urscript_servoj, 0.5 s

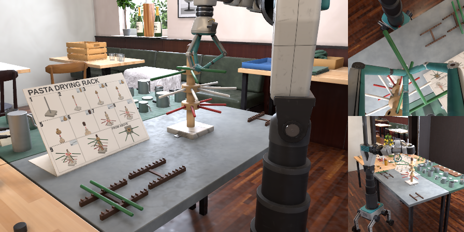R joints 126 80 -115 138 -80 89 -127, 287 -255 281, 2 4 -100, 100 7 3, 4, tips 0 -5 167, 13 8 167, -5 2 166. Torso joints 368. Base. Camera 81 817 470, 26 -92 -29, -96 -27 -1
servoj([2.2001, 1.4042, -2.0131, 2.4158, -1.3974, 1.5577, -2.2231])
rq_move(249)
set_thumb([0.000, -0.005, 0.167])
set_index([0.013, 0.008, 0.167])
set_middle([-0.005, 0.002, 0.166])
set_torso([0.368])
set_base([0.000, 0.000, 0.0000])

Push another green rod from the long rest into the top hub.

servoj([2.1544, 1.9998, -1.8647, 2.4375, -1.5186, 1.8260, -2.7224])
rq_move(255)
set_thumb([0.000, 0.002, 0.163])
set_index([0.003, 0.002, 0.162])
set_middle([0.003, -0.002, 0.161])
set_base([0.000, 0.000, 0.0001])
